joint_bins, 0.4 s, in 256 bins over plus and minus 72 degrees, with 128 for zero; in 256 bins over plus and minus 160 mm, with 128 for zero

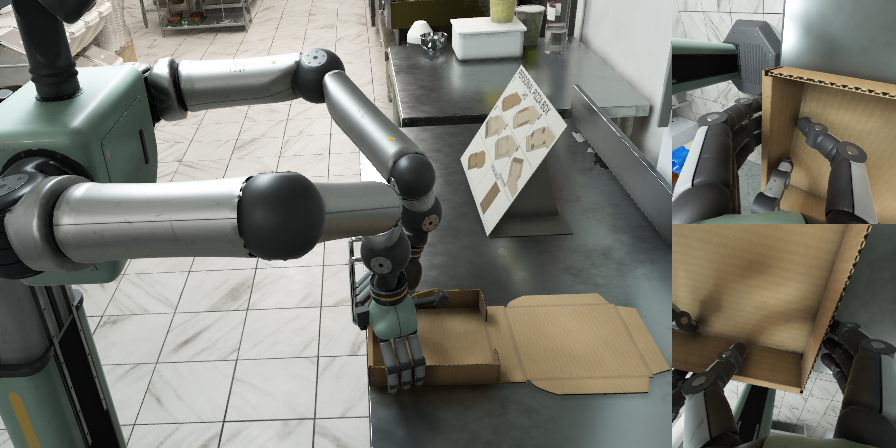R joints 101 19 -120 96 -58 6 -119, 538 -71 31, 4 7 -100, 28 -96 -6, 89, tips 0 -54 145, 23 52 147, 0 53 147, -23 53 146. L joints 95 6 -119 71 -72 32 -25, 513 48 30, -34 -2 -94, 94 3 -34, 32, tips 0 25 145, 23 -24 147, 0 -25 147, -23 -26 147. Torso joints 763. Base. Camera 508 -946 812, -5 86 -50, 100 2 -6

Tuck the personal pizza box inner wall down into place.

128 128 128 128 128 128 128 184 128 127 127 128 128 128 128 128 128 128 128 128 127 125 126 123 127 132 125 51 128 123 128 128 128 128 128 127 129 128 127 128 128 128 128 128
